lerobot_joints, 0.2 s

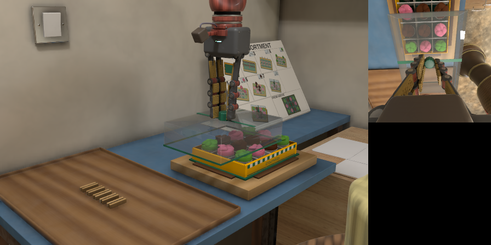R joints 62 29 25 71 1 55 52, 356 -595 173, 0 1 -100, -91 40 0, 24. Torso joints 278. Camera 125 243 393, 35 -89 -28, -93 -36 0
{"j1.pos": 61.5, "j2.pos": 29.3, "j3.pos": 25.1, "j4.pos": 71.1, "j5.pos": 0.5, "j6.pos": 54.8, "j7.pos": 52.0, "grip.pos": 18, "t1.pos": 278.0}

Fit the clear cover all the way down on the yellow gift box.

{"j1.pos": 64.3, "j2.pos": 34.7, "j3.pos": 22.5, "j4.pos": 65.0, "j5.pos": 0.4, "j6.pos": 57.7, "j7.pos": 49.8, "grip.pos": 9, "t1.pos": 278.0}
